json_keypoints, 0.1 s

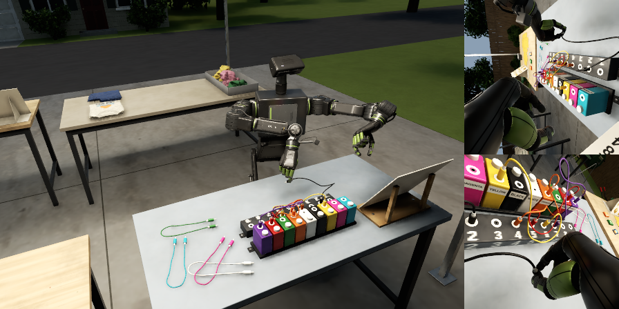R 550 -45 115, -2 -4 -100, 92 -38 -1, 1, tips 15 37 124, 16 60 125, 7 45 64, -10 42 58, -22 41 52. L 631 243 277, 71 -10 -70, 13 99 -1, 13, tips 15 -27 124, 15 -67 125, 6 -44 74, -10 -40 66, -22 -39 60. Base. Camera 1755 -349 935, -87 3 -49, 5 100 -4
{"right": {"points": [552.7, -40.4, 234.4, 540.7, -40.8, 114.6, 559.8, -48.7, 114.5], "thumb": [14.9, 36.6, 124.2], "index": [15.7, 59.7, 124.9], "middle": [6.9, 44.9, 64.4], "ring": [-10.0, 41.7, 57.7], "little": [-21.6, 41.3, 52.0]}, "left": {"points": [546.5, 254.7, 360.8, 633.3, 259.7, 276.5, 629.0, 226.8, 276.7], "thumb": [14.9, -27.2, 124.4], "index": [15.3, -66.6, 125.3], "middle": [6.4, -43.9, 73.7], "ring": [-9.7, -40.0, 66.0], "little": [-21.6, -39.0, 59.6]}, "base": [0.0, 0.0, 0.000]}

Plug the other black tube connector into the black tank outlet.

{"right": {"points": [564.5, -55.8, 247.2, 560.1, -39.2, 128.1, 578.7, -46.6, 128.0], "thumb": [15.8, 43.0, 122.1], "index": [16.6, 52.7, 122.7], "middle": [6.8, 44.9, 64.4], "ring": [-10.5, 41.3, 58.2], "little": [-21.3, 41.3, 51.9]}, "left": {"points": [546.7, 254.6, 360.5, 633.5, 259.6, 276.1, 629.2, 226.9, 276.3], "thumb": [15.0, -27.2, 124.4], "index": [14.9, -67.0, 125.0], "middle": [6.3, -44.3, 73.4], "ring": [-9.7, -40.0, 66.1], "little": [-21.2, -39.1, 59.0]}, "base": [0.0, -0.1, 0.000]}
